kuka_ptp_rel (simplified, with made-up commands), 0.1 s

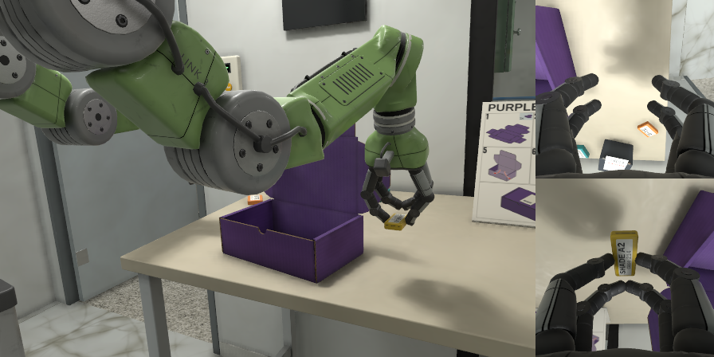R joints 8 -28 61 77 44 -116 -68, 488 -233 127, 28 5 -96, -17 99 0, 22, tips 18 -19 146, 18 20 146, -18 6 142, -18 -6 142. L joints 12 -7 53 64 58 -135 -53, 520 258 133, 9 -11 -99, 7 99 -10, 63, tips 18 40 147, 18 -39 147, -18 -39 146, -18 39 147. Torso joints 780. Base. Camera -179 -495 352, 76 61 -22, 62 -78 -6

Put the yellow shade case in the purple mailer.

R: PTP_REL {A1 -4.12, A2 -0.02, A3 0.04, A4 -0.03, A5 -1.22, A6 -0.36, A7 5.30}
R: GRIP(8.0)
L: PTP_REL {A1 -0.01, A2 0.00, A3 -0.11, A4 0.05, A5 -0.09, A6 0.13, A7 -0.09}
L: GRIP(63.4)
